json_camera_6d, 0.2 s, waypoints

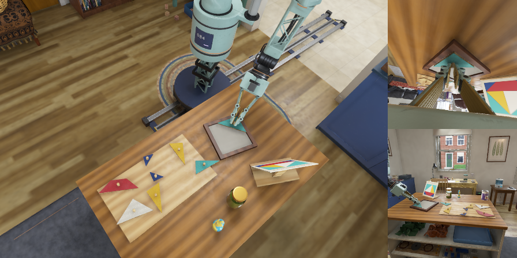R 209 -43 1259, -42 86 30, 86 48 -19, 9. Base. Camera 1099, 9 -50 -86
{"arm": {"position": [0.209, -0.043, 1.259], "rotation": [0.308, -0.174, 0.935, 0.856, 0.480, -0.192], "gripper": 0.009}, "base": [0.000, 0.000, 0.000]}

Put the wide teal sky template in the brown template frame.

{"arm": {"position": [0.210, -0.044, 1.262], "rotation": [0.305, -0.168, 0.938, 0.857, 0.478, -0.193], "gripper": 0.007}, "base": [0.000, 0.000, 0.000]}
